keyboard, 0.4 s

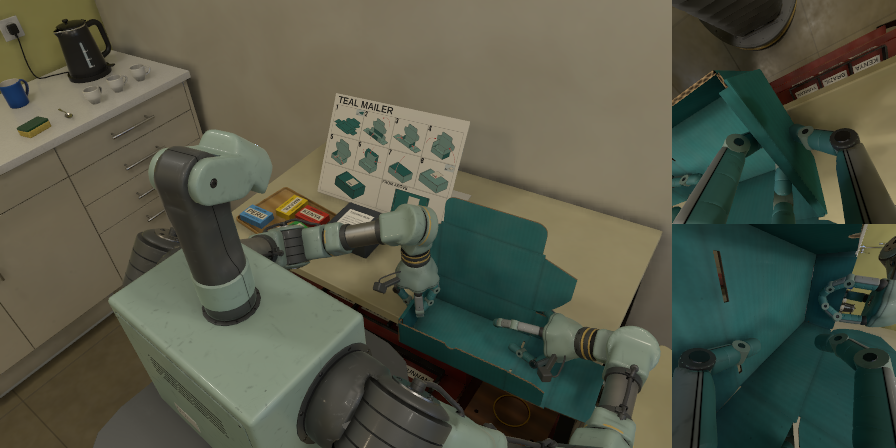R 275 906 715, -65 44 62, -4 -84 55, 71, tips 0 -38 145, 40 24 146, -39 25 147. L 88 905 790, 3 100 -2, -83 4 56, 3, tips 0 15 143, 4 -5 143, -6 -5 143. Base. Camera 951, -7 63 77, 99 11 0

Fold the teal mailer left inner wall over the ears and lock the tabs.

R> a1 z10 L> f10 z22
